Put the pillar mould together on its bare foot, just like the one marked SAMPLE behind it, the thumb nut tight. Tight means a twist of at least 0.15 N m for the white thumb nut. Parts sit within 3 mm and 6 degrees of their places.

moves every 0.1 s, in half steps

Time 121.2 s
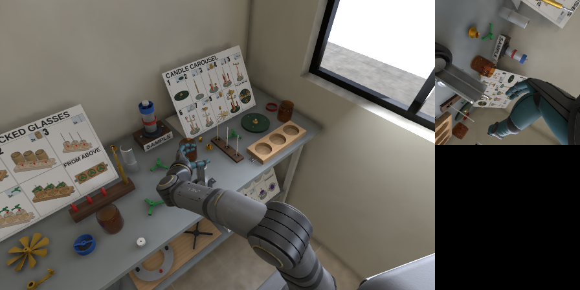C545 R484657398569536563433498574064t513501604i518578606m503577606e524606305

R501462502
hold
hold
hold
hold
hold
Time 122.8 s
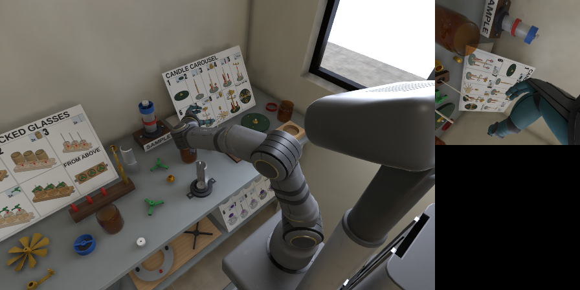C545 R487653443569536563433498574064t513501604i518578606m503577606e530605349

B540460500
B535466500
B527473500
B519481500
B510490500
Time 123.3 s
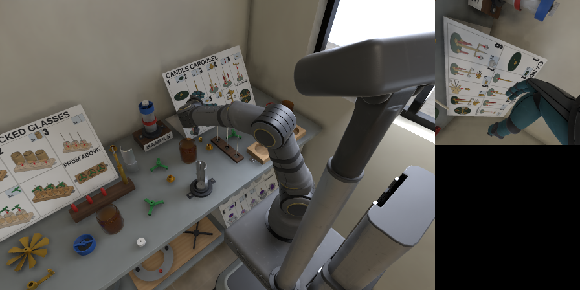C545 R489654468569536563433498574064t513501604i518578606m503577606e532606372

hold
hold
hold
hold
R498500501498500501500
R483500489494496506500
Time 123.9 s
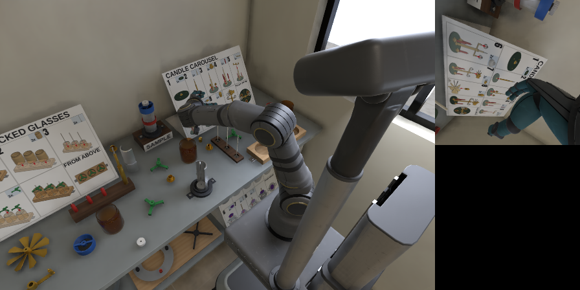C545 R489653467569536563433498574064t513501604i518578606m503577606e532606373

R461500478488492511500
R433500461483488518500
R413502449477484524500
R397504440473480526500
R392504436469480526500
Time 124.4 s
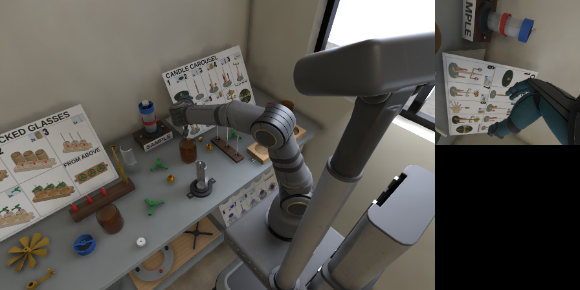C545 R478654461560549563428498570064t513501604i518578606m503577606e532606373

R392504436469478526500
R392504436468476524500
R396504438468476524500
R399506439467474523500
R401506440466474521500
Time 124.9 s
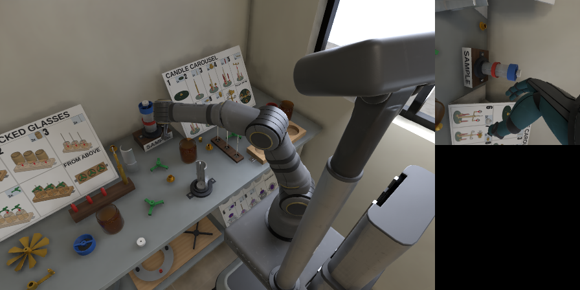C545 R453656446539572557418499557064t513501604i518578606m503577606e528607373

R404508441466474521500
R403510439465472519500
R400512438467472518500
R398518437467470515500
R398524437468470513500
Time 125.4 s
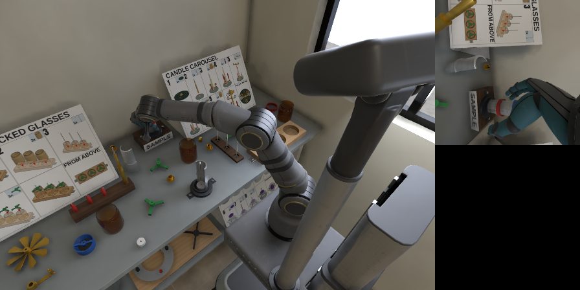C545 R432659433519588544408500540064t513501604i518578606m503577606e522612377

R404534441467472511500
R414540447469474510500
R431538458473478508500
R450532470479484507500
R473520483487490505500
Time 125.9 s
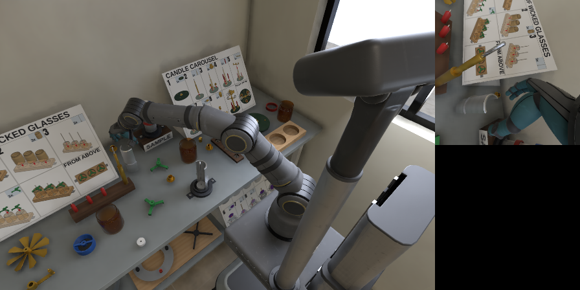C545 R416665423508595529403501525064t513501604i518578606m503577606e513620382

hold
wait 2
R501500502
hold
R501506502
R501520502
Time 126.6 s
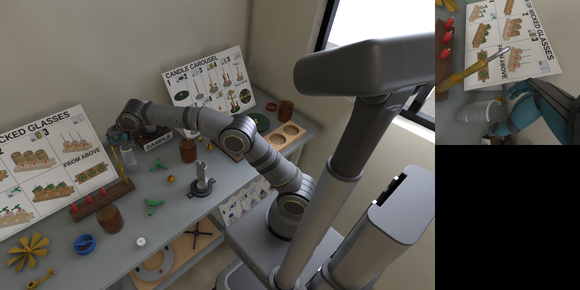C545 R414668421506597525402500522064t513501604i518578606m503577606e512621383

R501534502
R501542502500498500500
R503544501
R503542501
R503532501
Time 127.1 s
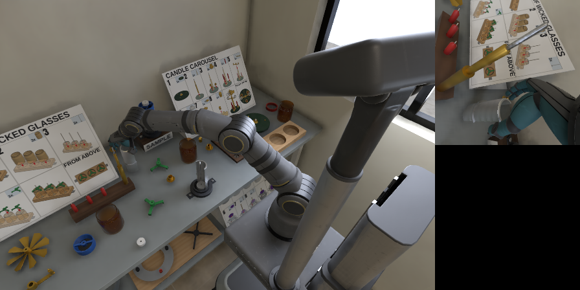C545 R414675421506597525402500521064t513501604i518578606m503577606e512622383

hold
hold
hold
R501500502t500505500i500496500m500495500
hold
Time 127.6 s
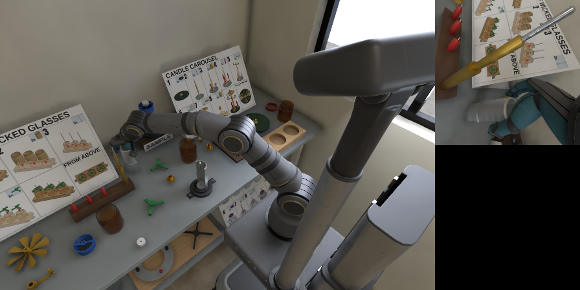C545 R414678421506597525402500521060t513503605i517576606m503575606e512622383

Rt500505500i500496500m500495500
Rt500505500i500496500m500495500
Rt500505500i500496500m500495500
Ri500496500m500495500
Rt500504500i500496500m500495500
Rt500504500i500496500m500495500
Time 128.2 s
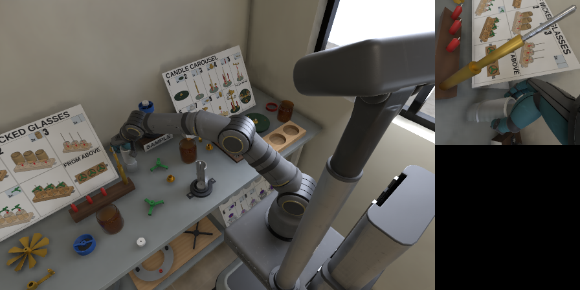C545 R414678421505597525402500521046t513510605i517569606m503567606e511622383

Rt500499500i500496500m500499500
Rt500499500i500495500
Ri500495500
Ri500494500
Rt500501500i500499500
